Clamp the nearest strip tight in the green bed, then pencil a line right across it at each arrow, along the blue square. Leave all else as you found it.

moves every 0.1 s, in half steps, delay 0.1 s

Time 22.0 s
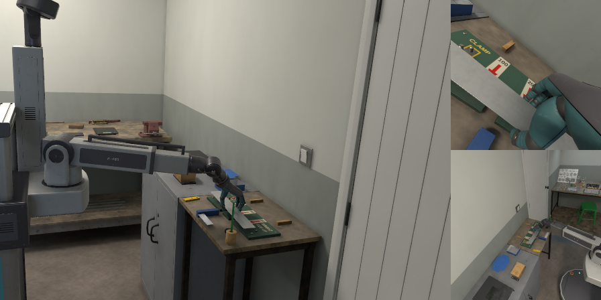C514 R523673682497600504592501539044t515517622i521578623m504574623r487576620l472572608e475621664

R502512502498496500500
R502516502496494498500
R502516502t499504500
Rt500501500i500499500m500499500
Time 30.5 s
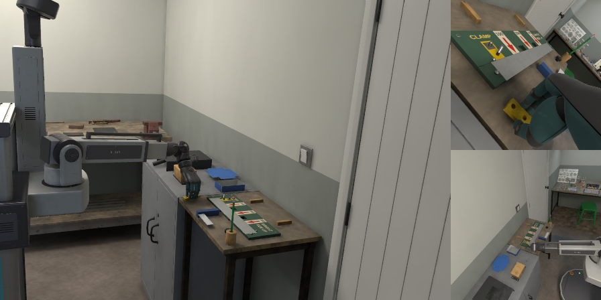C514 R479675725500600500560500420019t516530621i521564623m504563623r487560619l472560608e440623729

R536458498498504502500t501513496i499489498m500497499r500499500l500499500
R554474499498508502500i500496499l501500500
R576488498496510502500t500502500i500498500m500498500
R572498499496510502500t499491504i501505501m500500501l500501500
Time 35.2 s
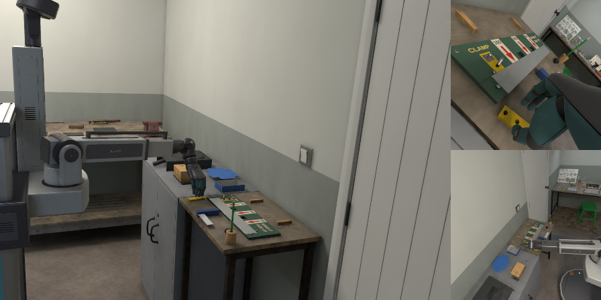C514 R485674727500600500555500417036t515522622i521573623m504573623r487573619l472575608e447621732

R500530500
R502520500
hold
hold
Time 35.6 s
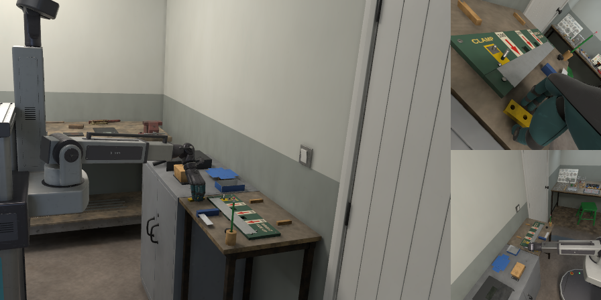C514 R484679727500600500556500417036t515522622i521573623m504573623r487573619l472575607e447627732

Rt500502500i500497500m500498500r500499500l500495500
Rt500505500i500494500m500495500r500495500l500492500
Rt500508500i500491500m500491500r500492500l500489500
Rt500511500i500490499m500490500r500490500l500494500
Rt500511500i500494499m500489500r500489500l500495500
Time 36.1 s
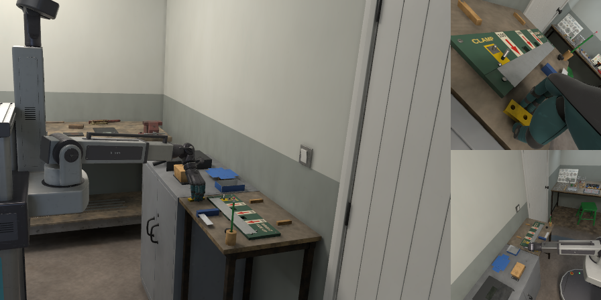C514 R484679727500600500556500417026t515526622i521567623m504568623r487569619l472567608e447627732

Rt500501500i500498500m500499500r500495500l500496500
Rt500507497i500496499m500499498r501500500
Rt501513495i500492499m501498498r501499500
Rt501517494i500491498m501496498
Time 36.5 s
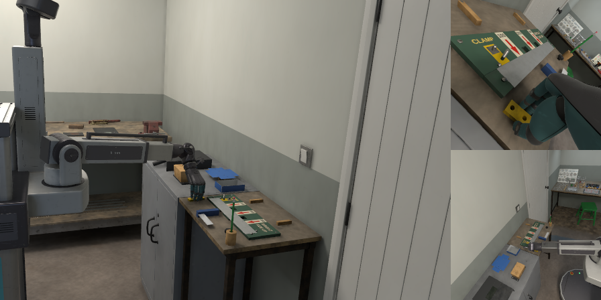C514 R484679727500600501556500417021t516528623i521565623m504564623r487562620l472561608e447626732

Rt501515494r500498499
Rt501516494i499489497m500495498r500497499l500498500
Ri499489498
Ri499490498r500498499
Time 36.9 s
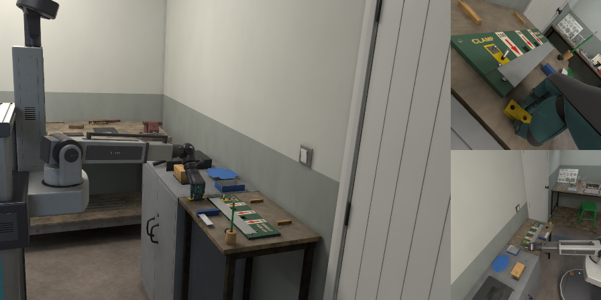C514 R484679727500600500556500417019t516530622i521564623m504564623r488562620l472560608e447627732

R500498498
R500482498
R504464498
R510452499
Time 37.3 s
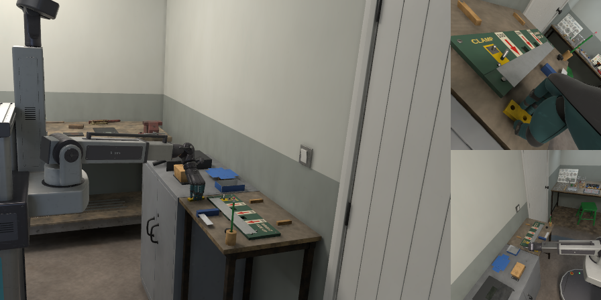C514 R484678727500600500556500417019t515530622i521564623m504564623r488561619l472559608e446625732

R518446498498502502500
R536452496498504502500
R556468494496506502500
R580484494496508502500
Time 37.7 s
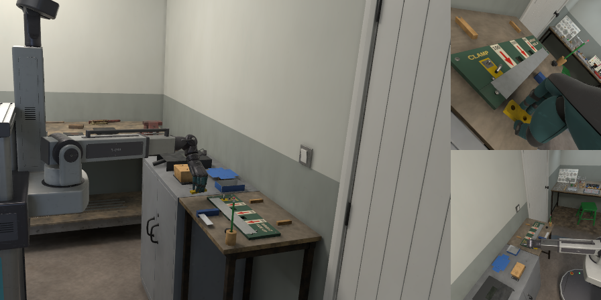C514 R488668727499600500554500416019t515530622i521564623m504564623r488561619l472559608e450617733

R596496494496510504500
R602502492496510504500
R596502492496510502500
R572502493496508502500
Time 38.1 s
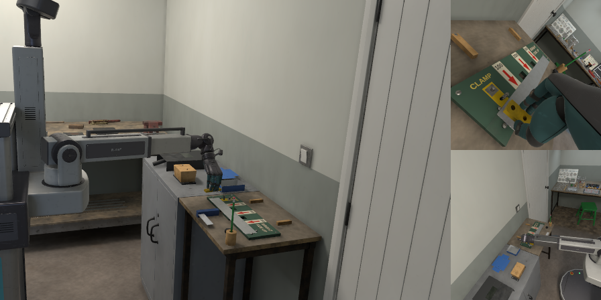C514 R506666725496600497549499413019t515530622i521564623m504564623r488561619l472559608e471616735

R550500495
R526500497498502500500
hold
hold
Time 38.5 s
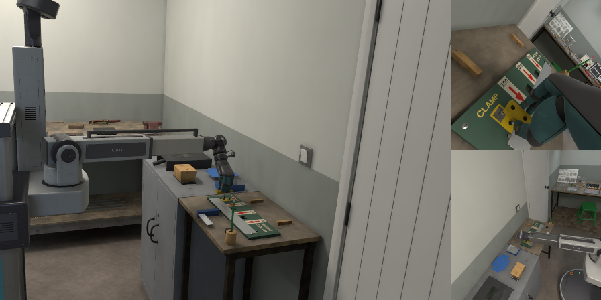C514 R518666724494600495545498411019t515530622i521564623m504564623r488561619l472559608e483616737

hold
hold
R502500498
R502502498
R502506498500502500500
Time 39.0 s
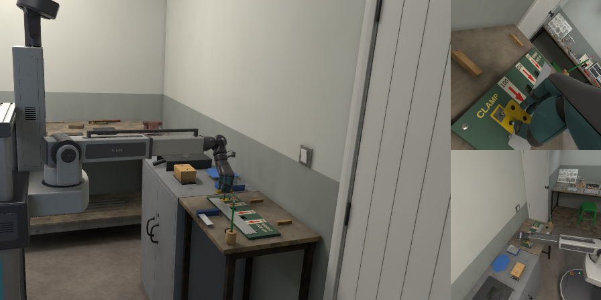C514 R517666724495600495545498411019t515530622i521564623m504564623r488561619l472559608e483616737

R500508498
R500510498
R502510498
R502508498
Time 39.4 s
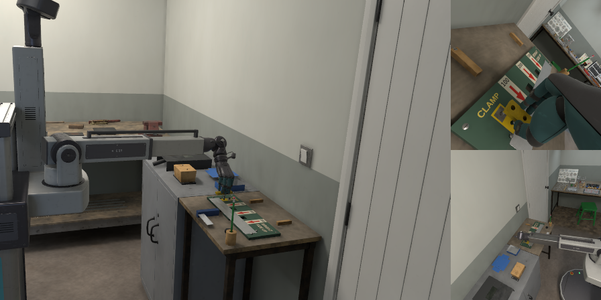C514 R517668724495600495544498410019t515530622i521564623m504564623r488561619l472559608e483618737

R502508498
R500510500
R500510500
R500510498
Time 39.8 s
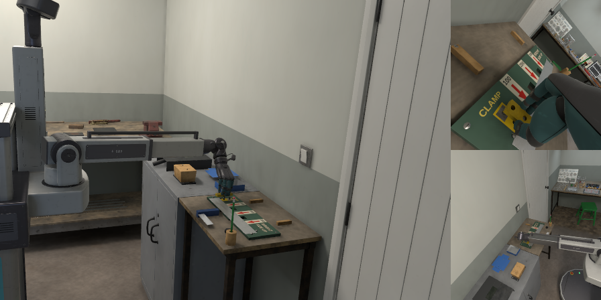C514 R517671724495600495544498410019t515530622i521564623m504564623r488561619l472559608e483620737

R502510498
R502510498
R502510500
R502510498
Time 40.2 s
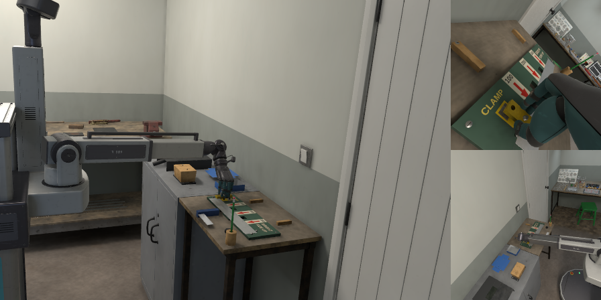C514 R517673724495600495544498410019t515530622i521564623m504564623r488561619l472559608e483622737

R500510498
R500508498
R502506500
hold
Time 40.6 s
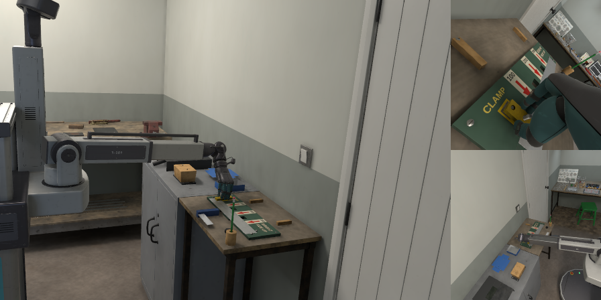C514 R517675724495600495544498410019t515530622i521564623m504564623r488561619l472559608e483624737

hold
hold
R500500498t501514496i500493499m500497500
Rt500503500i501505501m500504501r500497499l501500500
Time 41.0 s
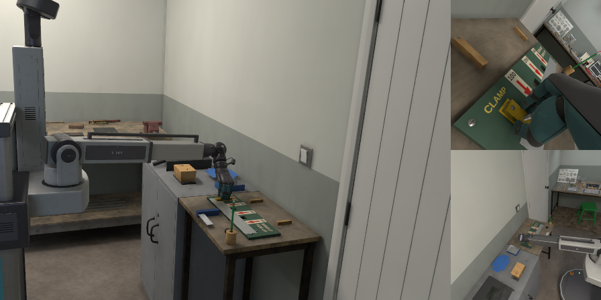C514 R518676724495600495544498410019t515530622i521564623m504564623r488561619l472559608e483624737

Rt499483503i502521500m500515503r501485490l504492497
Rt500469502i502534498m501529502r502478477l508480486
Rt500465500i502533496m502532500r503478469l509475471
Rt501475498r502486473l506482470
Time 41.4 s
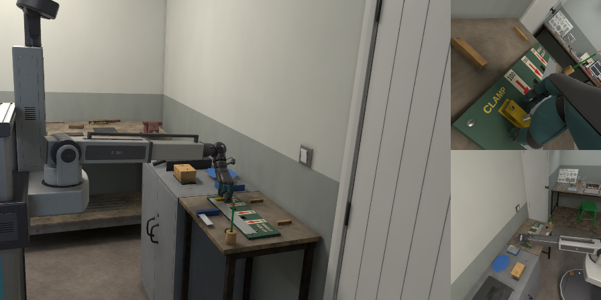C514 R517675724495600495544498410061t514511625i523589623m504584626r489542603l478545600e483624737

Rt501487497i501509497m501515497l503493479
Rt500494498r501497494
Rr500499497
R502488500t500501500i500496501m500497500r500499495l501500497
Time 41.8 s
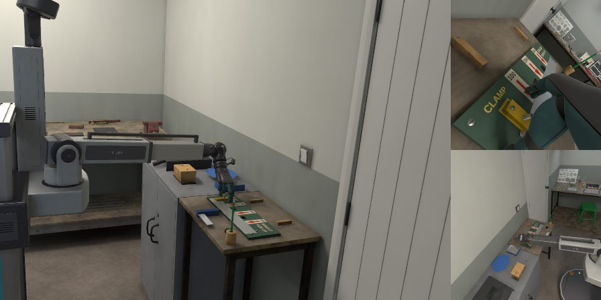C514 R517676724495600495544498410093t515491622i524603619m506604623r491532582l482532574e483624737

R502470500t500506500i500493502m500492500
R501456494502498500500t500509500i500490503m500489500
R501452486502494500500t500511500m500489500
R502458464502480500500t500511500i500494502m500489500
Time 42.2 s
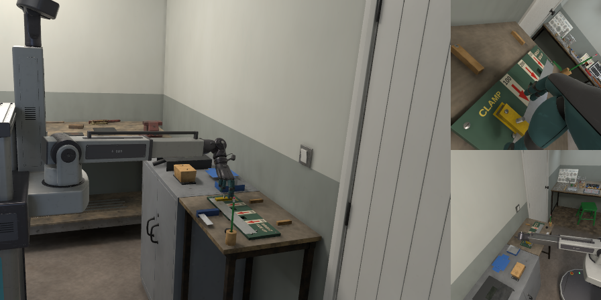C514 R517669724495600496545498411082t515498622i524595622m506596623r491532579l482532571e483620737

R504472435502462500500t500511500i500493501m500489500
R503486409502448500500t500510500i500491501m500489500
R504492397504440500500t500508500i500489500m500495500
R505494393504436498500t499506500i500495500m500496500
